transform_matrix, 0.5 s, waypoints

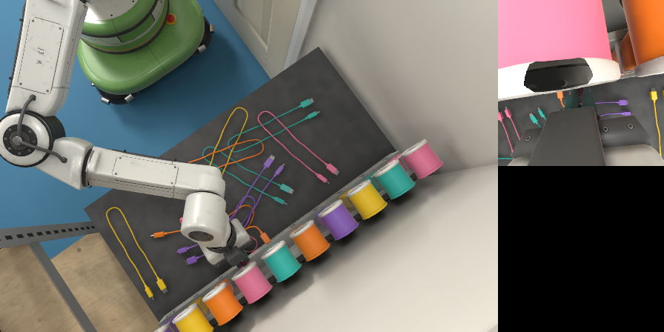R 958 -127 138, 51 -1 -86, -1 -100 0, 10. Base. Camera 876 -49 1124, -8 6 -100, 58 81 0
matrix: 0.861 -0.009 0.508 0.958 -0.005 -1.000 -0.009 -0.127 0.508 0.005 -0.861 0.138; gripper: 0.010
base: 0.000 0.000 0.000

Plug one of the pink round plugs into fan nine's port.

matrix: 0.861 0.000 0.508 0.955 0.002 -1.000 -0.004 -0.127 0.508 0.005 -0.861 0.139; gripper: 0.030
base: -0.001 0.000 0.000
